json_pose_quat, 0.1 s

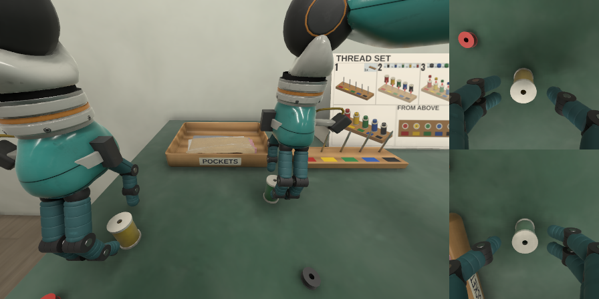R 422 -84 57, 1 1 -100, -100 -4 -1, 56, tips 0 -37 146, 12 36 147, -12 36 146. L 321 167 56, 0 -1 -100, 100 4 0, 56, tips 0 37 146, 12 -36 147, -12 -36 147. Base. Head 3 32. Camera 198 5 259, 85 5 -53, 5 -100 0
{"right": {"position": [0.422, -0.084, 0.057], "rotation": [0.006, -0.720, 0.694, 0.003], "gripper": 0.056, "thumb": [0.000, -0.037, 0.146], "index": [0.012, 0.036, 0.147], "middle": [-0.012, 0.036, 0.146]}, "left": {"position": [0.321, 0.167, 0.056], "rotation": [0.005, 0.692, 0.722, -0.004], "gripper": 0.056, "thumb": [0.000, 0.037, 0.146], "index": [0.012, -0.036, 0.147], "middle": [-0.012, -0.036, 0.147]}, "base": [0.000, 0.000, 0.000], "head": [0.054, 0.560]}

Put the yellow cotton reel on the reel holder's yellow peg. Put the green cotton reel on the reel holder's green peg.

{"right": {"position": [0.422, -0.084, 0.046], "rotation": [0.007, -0.720, 0.694, 0.002]}, "left": {"position": [0.322, 0.167, 0.046], "thumb": [0.000, 0.036, 0.146]}}
